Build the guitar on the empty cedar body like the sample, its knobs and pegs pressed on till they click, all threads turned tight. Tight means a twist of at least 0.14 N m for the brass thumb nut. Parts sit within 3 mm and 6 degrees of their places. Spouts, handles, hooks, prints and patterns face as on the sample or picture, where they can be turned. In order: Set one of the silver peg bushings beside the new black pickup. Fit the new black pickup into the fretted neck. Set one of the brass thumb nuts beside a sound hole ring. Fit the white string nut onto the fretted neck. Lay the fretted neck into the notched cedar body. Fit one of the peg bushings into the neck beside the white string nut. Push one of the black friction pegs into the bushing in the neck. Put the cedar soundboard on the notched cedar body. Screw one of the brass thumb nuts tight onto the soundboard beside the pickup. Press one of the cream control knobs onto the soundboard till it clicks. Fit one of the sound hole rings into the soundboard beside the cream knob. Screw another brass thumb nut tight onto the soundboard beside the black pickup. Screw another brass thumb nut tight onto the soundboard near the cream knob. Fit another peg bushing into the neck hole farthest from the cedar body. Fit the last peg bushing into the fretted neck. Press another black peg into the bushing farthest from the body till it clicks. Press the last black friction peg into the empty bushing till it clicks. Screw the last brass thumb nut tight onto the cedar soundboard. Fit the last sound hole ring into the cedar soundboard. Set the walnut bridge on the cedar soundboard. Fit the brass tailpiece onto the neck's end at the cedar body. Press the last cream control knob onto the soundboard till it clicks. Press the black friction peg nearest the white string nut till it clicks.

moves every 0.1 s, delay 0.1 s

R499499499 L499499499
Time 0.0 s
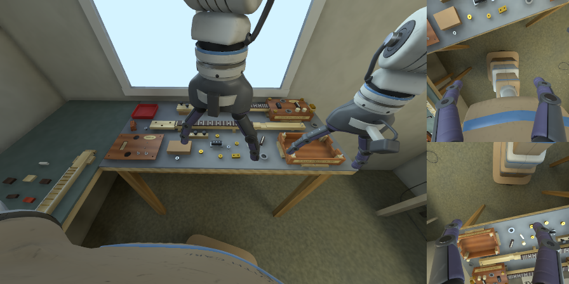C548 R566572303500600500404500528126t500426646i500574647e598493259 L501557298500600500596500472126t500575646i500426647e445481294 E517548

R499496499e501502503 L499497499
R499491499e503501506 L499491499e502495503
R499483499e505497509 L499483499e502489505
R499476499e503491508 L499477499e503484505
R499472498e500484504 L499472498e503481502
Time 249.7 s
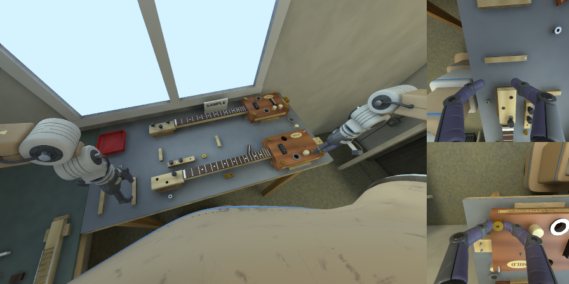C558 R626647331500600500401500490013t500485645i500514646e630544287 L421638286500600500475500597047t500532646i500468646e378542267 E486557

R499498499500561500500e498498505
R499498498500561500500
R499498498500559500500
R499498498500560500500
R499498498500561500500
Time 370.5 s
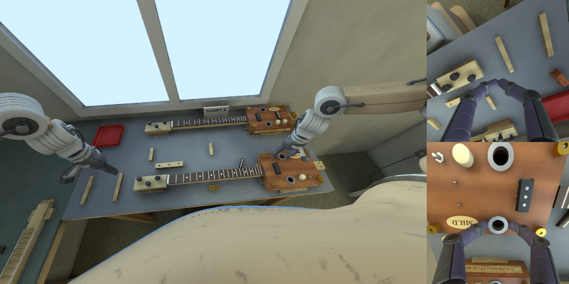C558 R578646324500600500400500491037t500473646i500527646e617544304 L402631299500600500404500529000t500509645i500495646e374535262 E486557

Rt500498500i500502500
Ri500502500
Ri500502500
R500496499
R500491499 Li500503498
R499489499t500504501i500497501
R499491499i500496501
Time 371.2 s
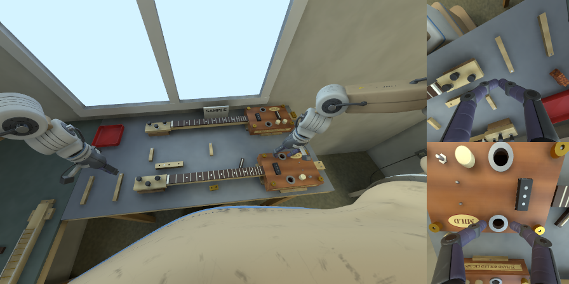C558 R578644324500600500400500491042t500471646i500530646e617544304 L402631299500600500404500529000t500509645i500495646e373535262 E486557

Rt500505500
Rt500506500i500495500
Rt500506500i500494500
Rt500505500i500494500
R499499499t500506500i500495500
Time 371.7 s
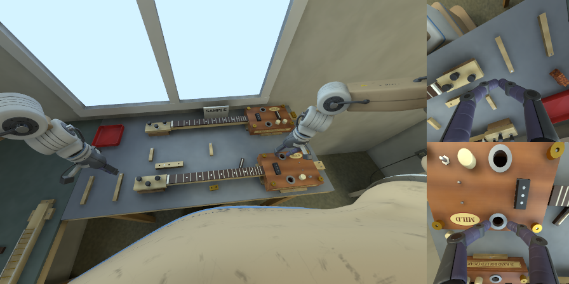C558 R578643325500600500400500491026t500480646i500523647e618543304 L402631299500600500404500529000t500508645i500495646e373535262 E486557

Rt500506500i500494500
R500499499t500506500i500494500
Rt500506500i500494500
Rt500506500i500494500
R500500499t500506500i500494500
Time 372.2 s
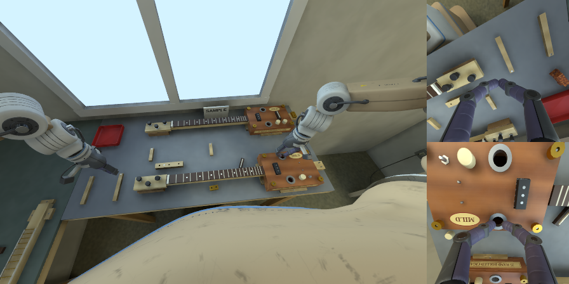C558 R578643325500600500400500491009t500489646i500515647e617543304 L402631299500600500404500529000t500508645i500495646e373535262 E486557

Rt500506500i500494500
Ri500494500
R499500498i500494500
R499502498t500504499i500495498
R500504499t500504498i500494497
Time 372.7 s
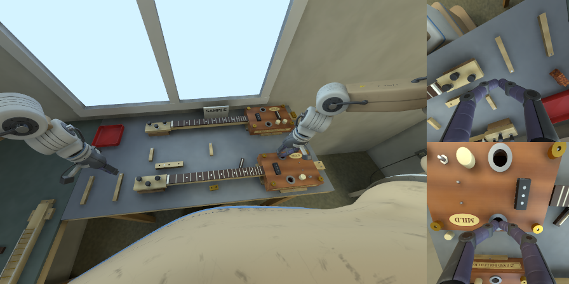C558 R578644325500600500400500491000t500494647i500508648e617543304 L402631299500600500404500529000t500508645i500495646e373535262 E486557

R500505499i500494497
R500506499t500507496i500488495
R500506499
R500507499
R500508499
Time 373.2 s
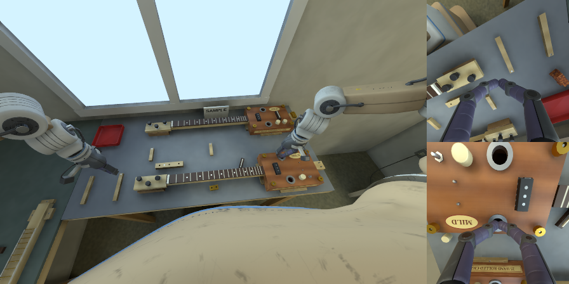C558 R578646325500600500400500491000t500495646i500506646e617544305 L402631300500600500404500529000t500508645i500495646e374535263 E486557

R501510499
R502512499 Li500504499
R502513499
R503513499499500499500
hold
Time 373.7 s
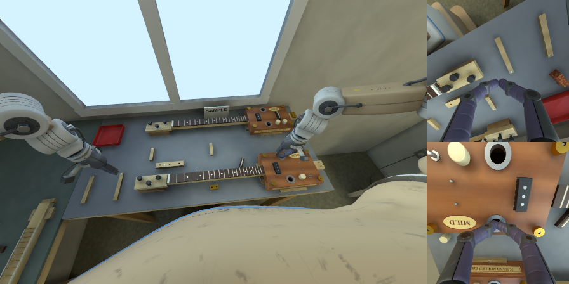C557 R577647326499600501400499491000t500493646i500503643e617545306 L402631300500600500404500529000t500509645i500495646e374535264 E486557

Rt500510496
hold
R504508499
R504502499
R503492499t500508497i500496500
R501481498500502499500t500498499i500504502
